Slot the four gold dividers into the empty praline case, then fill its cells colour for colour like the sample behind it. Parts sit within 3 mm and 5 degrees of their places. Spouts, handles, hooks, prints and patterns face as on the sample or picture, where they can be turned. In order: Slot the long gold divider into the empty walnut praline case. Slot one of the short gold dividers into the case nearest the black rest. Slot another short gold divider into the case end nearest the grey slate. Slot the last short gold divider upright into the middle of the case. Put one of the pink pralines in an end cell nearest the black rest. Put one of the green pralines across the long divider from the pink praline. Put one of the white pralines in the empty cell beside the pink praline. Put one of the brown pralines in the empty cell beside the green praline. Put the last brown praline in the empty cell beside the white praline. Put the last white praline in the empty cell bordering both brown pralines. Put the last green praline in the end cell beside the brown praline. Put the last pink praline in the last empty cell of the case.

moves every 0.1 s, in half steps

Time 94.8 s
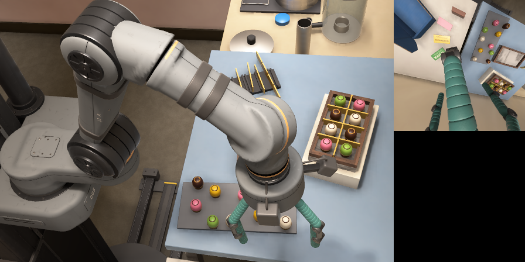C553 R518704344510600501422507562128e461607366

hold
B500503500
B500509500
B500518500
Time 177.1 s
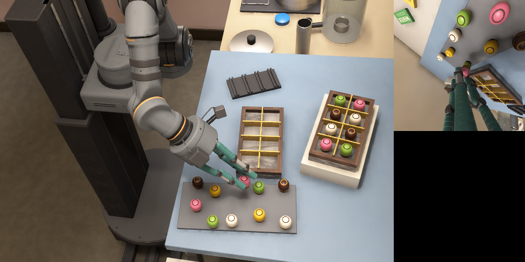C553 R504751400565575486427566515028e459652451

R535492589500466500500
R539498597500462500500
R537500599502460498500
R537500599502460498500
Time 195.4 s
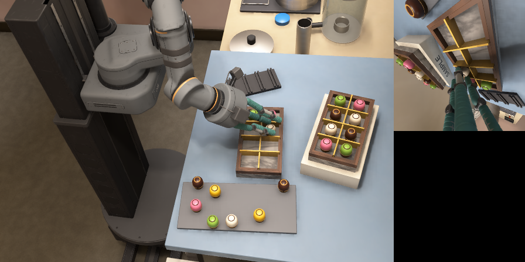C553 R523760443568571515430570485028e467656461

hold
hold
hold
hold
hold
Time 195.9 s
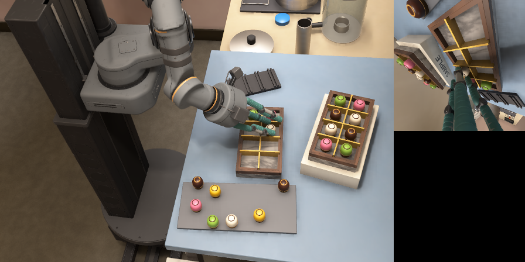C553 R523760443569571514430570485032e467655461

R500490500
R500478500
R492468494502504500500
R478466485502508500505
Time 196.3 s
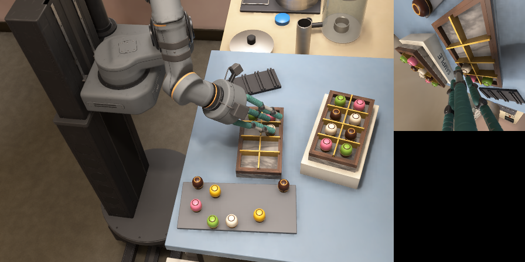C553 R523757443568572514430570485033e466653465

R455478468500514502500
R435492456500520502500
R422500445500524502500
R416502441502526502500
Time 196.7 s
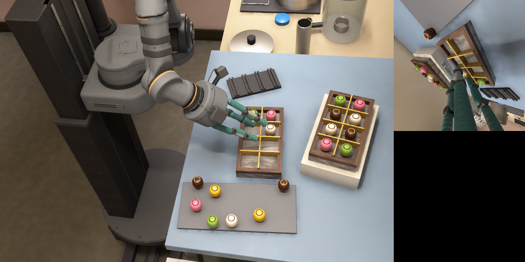C553 R510753434569572504428569496038e460651465

R414502441502528504500
R414502441500528504500
R414502441500528504500
R414502441500528504500
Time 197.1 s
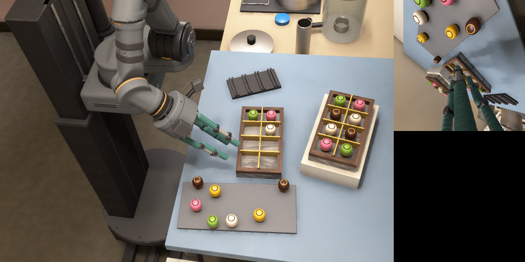C553 R491753421567573490427568511038e453651462

R416502443502528504500
R422502447502526504500
R435506456500520504500
R451512466500516502500
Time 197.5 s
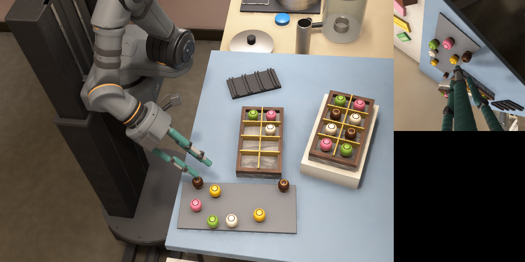C553 R474754410563575479429566525038e447651457

R475518481e482512491
R490518494500504502500e490510496
R500512502
hold
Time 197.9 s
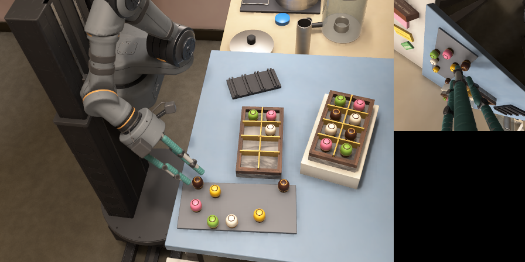C553 R471757408561575476430566528038e444653455

hold
hold
hold
R504506498
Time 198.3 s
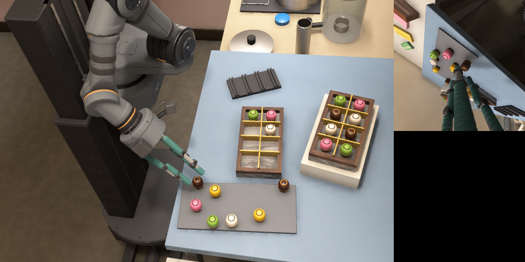C553 R471757408561576476430566528038e444653455

R508514496
R510522496
R512524498
R510520498
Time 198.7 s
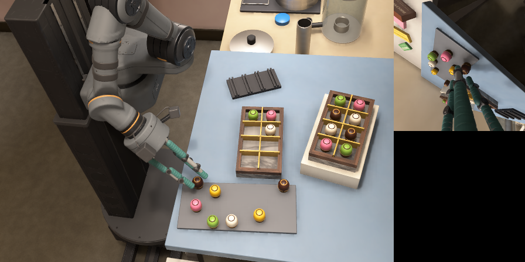C553 R473761407561575476430566528038e443655453

R506514498
R502508498
hold
hold
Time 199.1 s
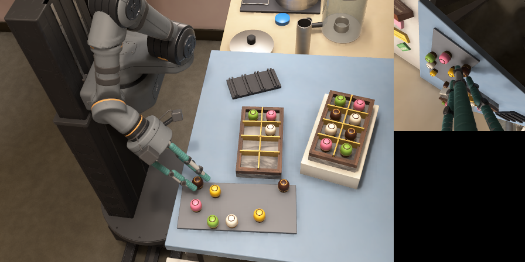C553 R474763407561576476430566528038e443656451

R500498500498500500489
hold
R500500500
hold
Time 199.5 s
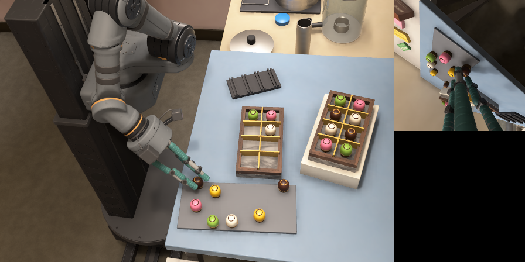C553 R474763407561575476430566528030e443656452

hold
hold
hold
hold
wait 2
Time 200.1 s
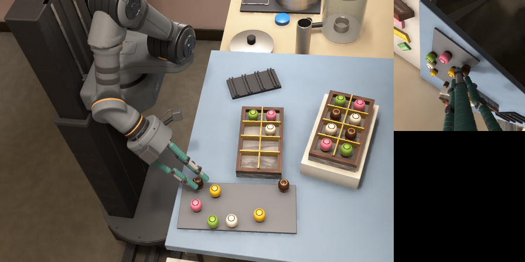C553 R474763407561575476430566528028e443656452

R500486500
R500470500
R504450504502498500500
R512438512502496500500
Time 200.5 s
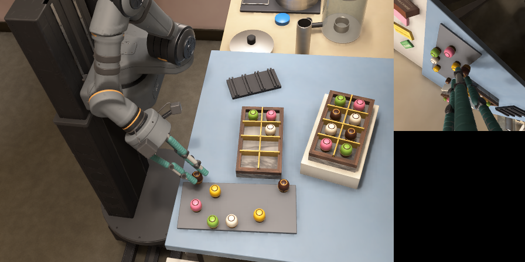C553 R474755407561576476430565527028e446653456

R531450531500486500500
R552470552500478498500
R570488568500470498500
R577496577500466498500
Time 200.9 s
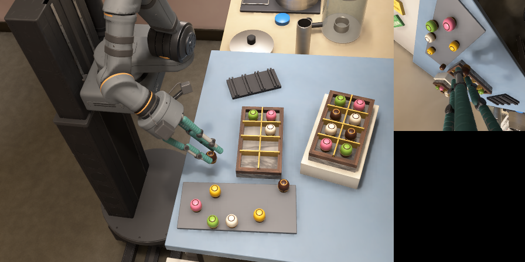C553 R486749419564576487426566515028e452649465

R579500579500466498500
R577500579500466500500
R575500579500466500500
R573500577500468498500e523502529
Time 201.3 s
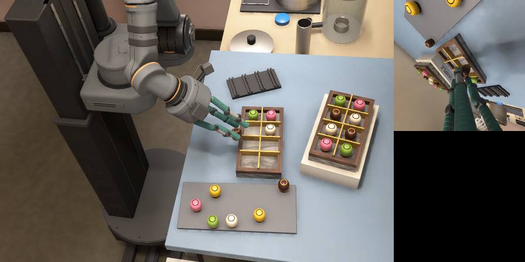C553 R503749436565576503425565496028e458648471

R562504562500474498500e517506521
R546510548500480500500
R525518525
R510520508502496498500
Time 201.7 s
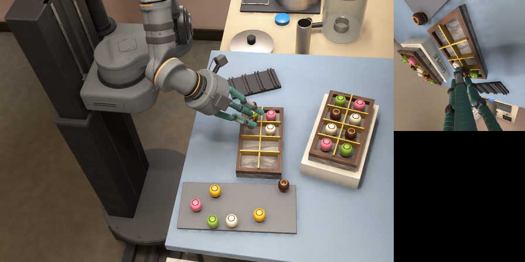C553 R511752445564576511426565487028e462650474

R500512502
R498504500500500500500
hold
hold
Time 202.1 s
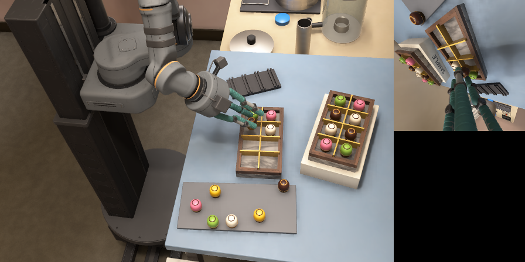C553 R511753445565575512426566487028e462650472

hold
R500508500
R500516500
R500524500
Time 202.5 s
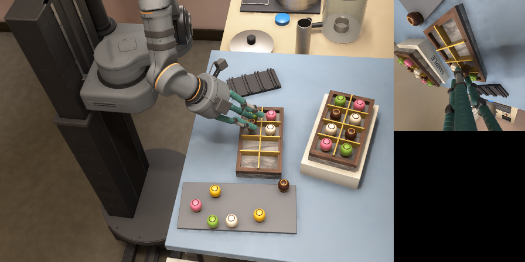C553 R511756445565575512426566486028e462651471

R500526498
R500522498e498516490
R500516500
R500508502
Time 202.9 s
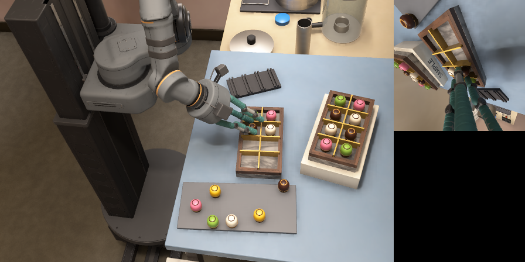C553 R511760445565575512426566487028e462654467

R500502500500500500505
hold
hold
hold
hold
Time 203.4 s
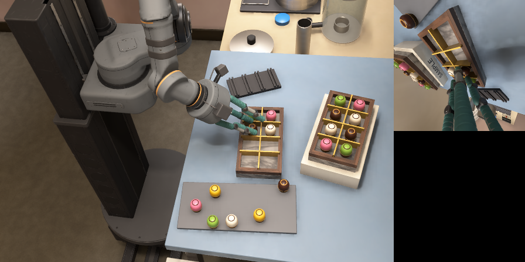C553 R511760445565575512426566487033e462654467

hold
R500490500
R500476498
R504466486500504500500
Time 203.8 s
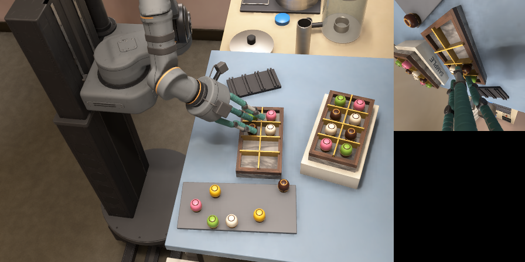C553 R511757444565575512426566487033e462653469

R511468468500508498504
R518480441500514498500
R525492415500518498500
R529498401500522496500
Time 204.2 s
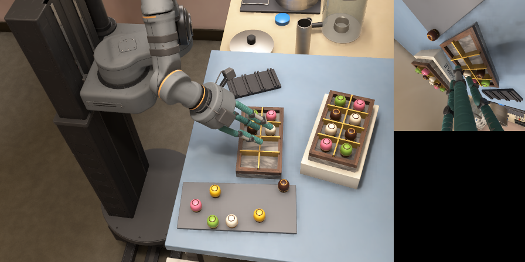C553 R516753430566575505425567495037e463653467

R530500395498524496500
R530500395498526496500
R529500401498524496500
R523506417498520498500
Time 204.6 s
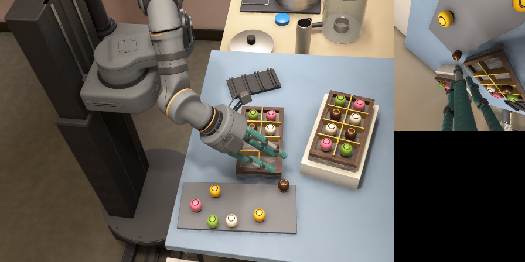C553 R522753411568573495427568506037e466657457

R516512437498516498500
R509518464498510498500
R502520486
R500514498
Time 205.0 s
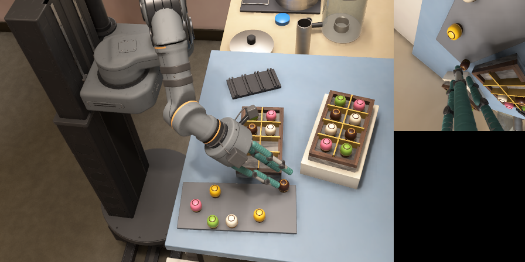C553 R524757402568573490428569511037e468660451

R500504500500502500500
hold
hold
hold
R506506498
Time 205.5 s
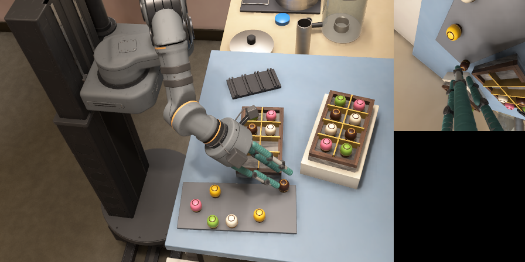C553 R524757402568573489428569512037e468661451

R512514498
R516520497
R516522497
R512520498
